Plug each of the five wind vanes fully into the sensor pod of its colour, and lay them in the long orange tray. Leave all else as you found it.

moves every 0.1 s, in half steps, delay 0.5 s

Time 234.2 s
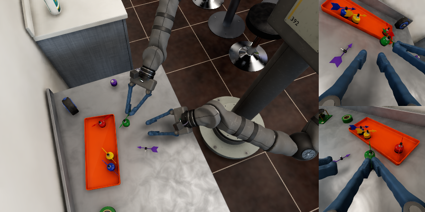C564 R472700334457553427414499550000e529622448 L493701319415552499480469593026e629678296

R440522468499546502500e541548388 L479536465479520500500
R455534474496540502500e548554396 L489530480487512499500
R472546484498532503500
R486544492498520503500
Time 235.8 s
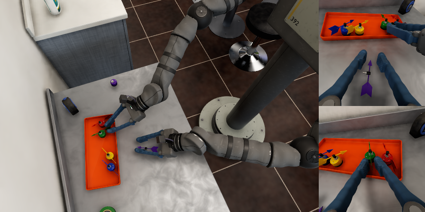C564 R451710322423550461455500589019e542641411 L483709304416554508510500600026e619660286

R509400540502490497525
R504406574503486495500
R499426603503484495500
R495456626504484493500
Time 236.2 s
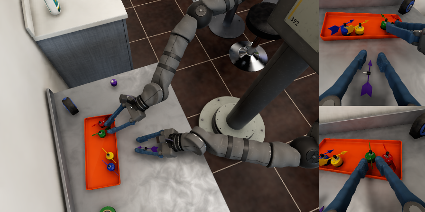C564 R451708322423550461455500589019e541640411 L483709304416554508510500600026e619660286

R493480638504484493500e478446644
R492500643506484494500
R492516643504484493500
R492532640503484495500
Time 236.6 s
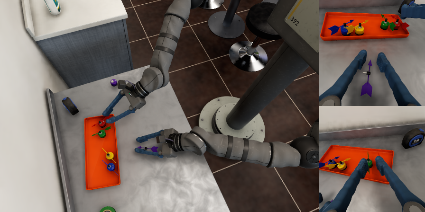C564 R452693330425551458451500587023e533628425 L483709304416554508510500600026e619660286

R492544636503484495500
R492556620503486495500
R494562600503486495500
R497566570 L500500500
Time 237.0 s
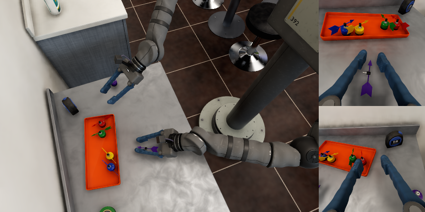C564 R450689352431554453443500582044e529619448 L483709304416554508510500600026e619660286

R499562543502492497500
R500544521
hold
hold
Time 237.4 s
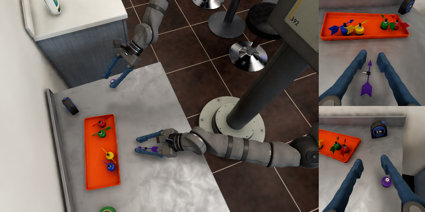C564 R449697373436557448437500577044e530618467 L483709304416554508510500600026e619660286

hold
R500502500
hold
R502510501
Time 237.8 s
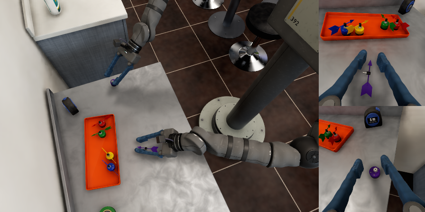C564 R449706380440559446433500574044e531623472 L483709304416554508510500600026e619660286

R502528504
R502540504
R501544503
R501532503
R502520501
hold
